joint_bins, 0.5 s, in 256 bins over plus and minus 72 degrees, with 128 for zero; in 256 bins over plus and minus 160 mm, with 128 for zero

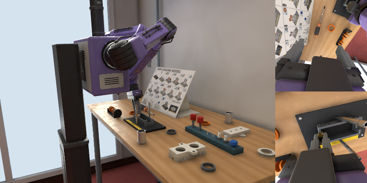R joints 115 -15 58 113 -59 -69 136, 260 47 59, 9 -19 -98, -2 -98 19, 12. L joints 128 60 73 128 -29 -112 19, 375 194 299, 0 0 -100, -99 -13 0, 94. Torso joints 791. Base. Camera -265 -1071 416, 42 89 -19, 90 -44 -4

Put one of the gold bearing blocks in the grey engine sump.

123 143 126 136 112 143 122 0 128 128 128 128 128 128 128 255 128 128 128 128
